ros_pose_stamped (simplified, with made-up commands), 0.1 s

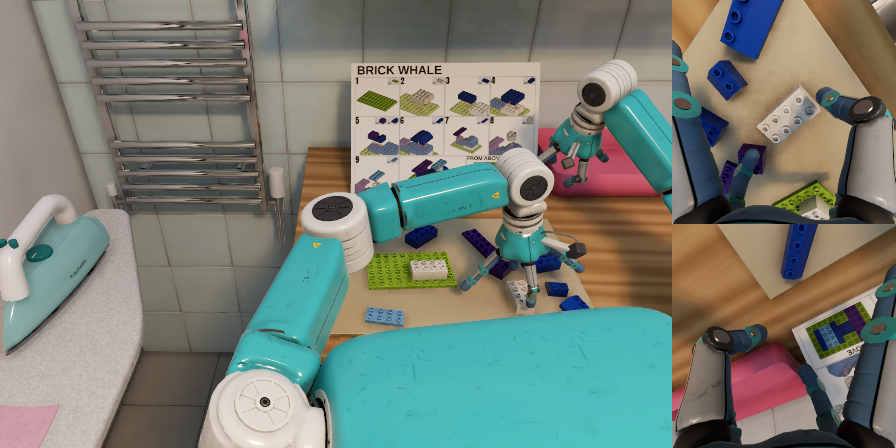R 603 -322 136, 35 -2 -94, 93 13 34, 46, tips 0 -29 124, 96 0 109, 0 30 123, -93 0 112. L 389 -167 50, -1 -18 -98, -100 10 0, 78, tips 0 46 123, 96 0 109, 0 -46 123, -96 0 109. Base. Camera -261 229 667, 81 -10 -58, -13 -99 -1
right_pose: {position: {x: 0.6031, y: -0.3221, z: 0.1361}, orientation: {x: 0.650, y: 0.739, z: 0.108, w: 0.140}}
right_gripper: {position: 0.0456}
right_thumb: {thumb_x: 0.0000, thumb_y: -0.0295, thumb_z: 0.1235}
right_index: {index_x: 0.0957, index_y: 0.0000, index_z: 0.1091}
right_middle: {middle_x: 0.0000, middle_y: 0.0295, middle_z: 0.1233}
right_ring: {ring_x: -0.0927, ring_y: 0.0000, ring_z: 0.1117}
left_pose: {position: {x: 0.3887, y: -0.1672, z: 0.0499}, orientation: {x: 0.668, y: -0.739, z: 0.061, w: 0.065}}
left_gripper: {position: 0.0783}
left_thumb: {thumb_x: 0.0000, thumb_y: 0.0460, thumb_z: 0.1235}
left_index: {index_x: 0.0959, index_y: 0.0000, index_z: 0.1087}
left_middle: {middle_x: 0.0000, middle_y: -0.0456, middle_z: 0.1232}
left_ring: {ring_x: -0.0963, ring_y: 0.0000, ring_z: 0.1085}
base: {forward: 0.0000, left: 0.0000, turn_left: 0.000}

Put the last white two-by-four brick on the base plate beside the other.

right_pose: {position: {x: 0.6030, y: -0.3220, z: 0.1362}, orientation: {x: 0.650, y: 0.739, z: 0.108, w: 0.140}}
right_thumb: {thumb_x: 0.0000, thumb_y: -0.0297, thumb_z: 0.1236}
right_index: {index_x: 0.0967, index_y: 0.0000, index_z: 0.1085}
right_middle: {middle_x: 0.0000, middle_y: 0.0299, middle_z: 0.1234}
right_ring: {ring_x: -0.0962, ring_y: 0.0000, ring_z: 0.1084}
left_pose: {position: {x: 0.3883, y: -0.1673, z: 0.0328}, orientation: {x: 0.668, y: -0.739, z: 0.061, w: 0.065}}
left_gripper: {position: 0.0709}
left_thumb: {thumb_x: 0.0000, thumb_y: 0.0415, thumb_z: 0.1235}
left_index: {index_x: 0.0962, index_y: 0.0000, index_z: 0.1084}
left_middle: {middle_x: 0.0000, middle_y: -0.0411, middle_z: 0.1232}
left_ring: {ring_x: -0.0963, ring_y: 0.0000, ring_z: 0.1087}
base: {forward: -0.0001, left: 0.0000, turn_left: 0.000}
